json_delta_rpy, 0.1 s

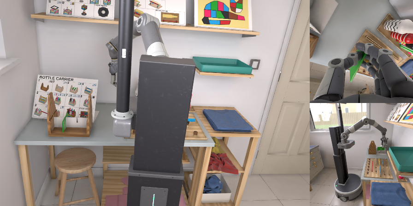R 670 263 241, 7 -18 -98, 62 -76 19, 0, tips 0 -9 174, 30 -6 171, 0 14 179, -30 5 176. Base. Camera -971 51 814, 92 -2 -38, 1 -100 9

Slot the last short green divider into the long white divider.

{"arm": {"position": {"x": -5.0, "y": 22.9, "z": 6.2}, "rotation": {"roll": 0.0, "pitch": 0.0, "yaw": -4.1}}}
